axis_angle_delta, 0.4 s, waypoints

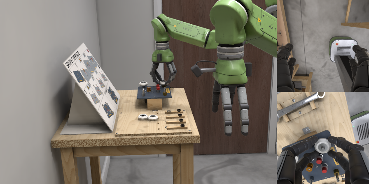R 501 -362 903, 0 0 -100, -93 38 0, 21, tips 19 -18 146, 18 19 146, -18 19 146, -18 -18 146. L 385 363 1009, 0 0 -100, 0 -100 0, 126, tips 18 74 147, 18 -74 147, -18 -74 147, -18 74 147. Base. Camera 584 1164 1336, 2 -95 -30, -100 -1 -5

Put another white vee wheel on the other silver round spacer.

right position: 2.0 5.0 3.0; rotation: 0.00 0.00 -1.00 14.9; gripper: 3.4; thumb: -0.1 -0.7 0.1; index: 0.0 0.6 0.1; middle: 0.0 0.6 0.1; ring: 0.0 -0.7 0.1
left position: 0.0 0.1 0.0; rotation: -0.12 -0.99 0.06 0.1
base: 0.0 0.0 0.0
